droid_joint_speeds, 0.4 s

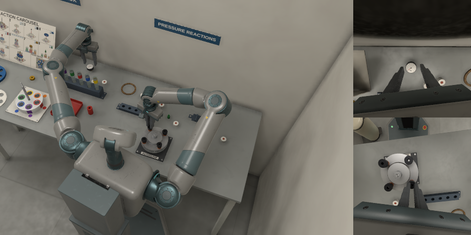R joints 118 7 -106 115 -69 69 107, 430 59 123, 0 0 -100, 12 99 0, 13. L joints 99 54 -105 49 99 -87 11, 681 633 63, 0 0 -100, 29 -96 0, 57. Torso joints 585. Base. Camera -406 -425 1623, 52 21 -83, 46 -89 6

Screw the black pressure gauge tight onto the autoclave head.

[0.08, 0.05, 0.09, -0.01, 0.12, 0.09, -0.05, 0.90, -0.08, 0.06, 0.02, 0.10, -0.02, 0.09, 0.04, 0.56, 0.001, 0.000, 0.000, 0.000]
